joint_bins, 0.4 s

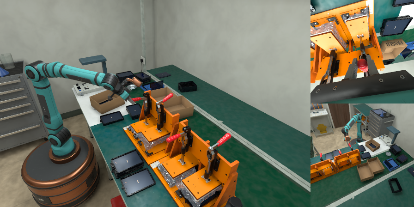R joints 48 -2 98 29 63 -58, 574 -423 296, 58 1 -82, -2 100 0, 27. Base. Camera 168 -1445 967, 42 73 -54, 86 -51 -1

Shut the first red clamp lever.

127 129 131 129 125 127 51 128 128 128
